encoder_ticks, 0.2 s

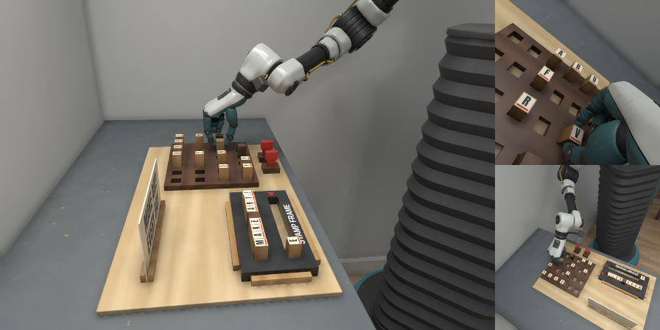R joints -10 41 84 11 -50 55, 372 -561 48, 0 0 -100, 71 -70 0, 7, tips 15 30 124, 15 61 126, 6 43 73, -10 41 65, -21 39 58. Torso joints 448. Base. Camera 968 -14 387, -71 -54 -45, -62 79 3
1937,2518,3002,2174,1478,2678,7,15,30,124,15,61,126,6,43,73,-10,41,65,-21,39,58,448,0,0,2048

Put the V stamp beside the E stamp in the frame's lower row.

1923,2542,3034,2188,1459,2693,0,16,38,122,17,52,123,6,43,70,-10,41,62,-20,40,56,448,0,0,2048
